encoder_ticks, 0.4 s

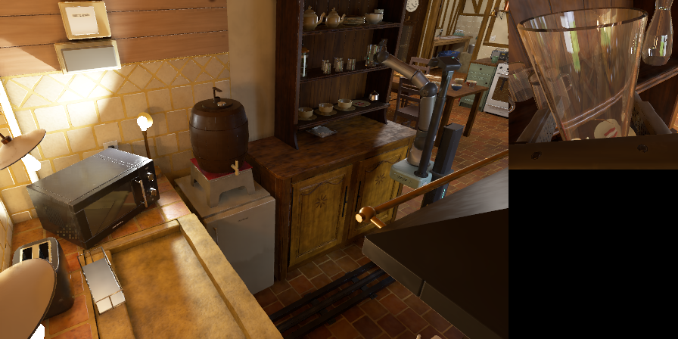R joints -110 14 -107 73 -43 53 -127, 543 12 613, 80 -57 -20, -58 -81 -1, 74. Torso joints 574. Base. Camera -933 2169 1062, 71 -52 -48, -60 -80 -1
791,2205,826,2875,1564,2656,606,74,574,0,0,2048

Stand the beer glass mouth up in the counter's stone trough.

789,2205,823,2875,1564,2656,606,65,574,7,65,2114
